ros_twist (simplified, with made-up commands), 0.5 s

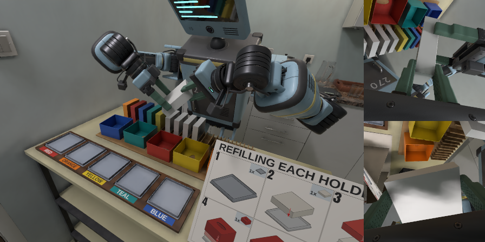R 485 -32 1119, -36 61 -71, -86 -50 0, 107. L 495 49 1160, -32 -80 -52, 35 -60 71, 28. Base. Camera 948 252 1339, -78 -38 -49, -47 88 5

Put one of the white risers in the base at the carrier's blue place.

right_twist: {linear: {x: 0.000, y: 0.000, z: 0.000}, angular: {x: 0.00, y: 0.00, z: 0.01}}
right_gripper: {position: 0.102}
left_twist: {linear: {x: 0.004, y: 0.014, z: 0.010}, angular: {x: 0.00, y: 0.00, z: 0.01}}
left_gripper: {position: 0.038}
cmd_vel: {linear: {x: 0.000, y: 0.000}, angular: {z: 0.000}}
